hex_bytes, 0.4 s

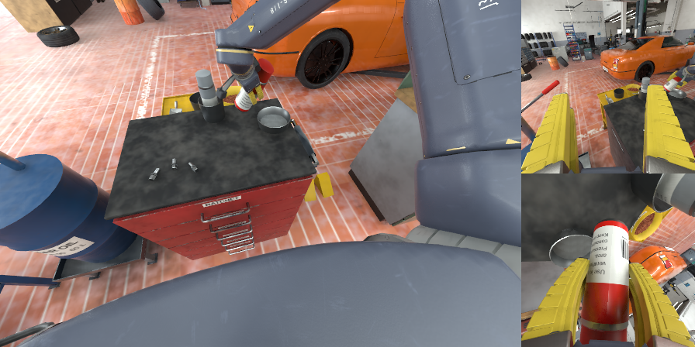R -35 359 620, 11 79 60, -56 -46 69, 60. L -612 93 188, 13 7 99, 99 -3 -13, 110. Camera 538, 0 83 56, 100 0 0

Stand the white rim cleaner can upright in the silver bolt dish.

5D77228D47E974B4609798008007FF800800800002
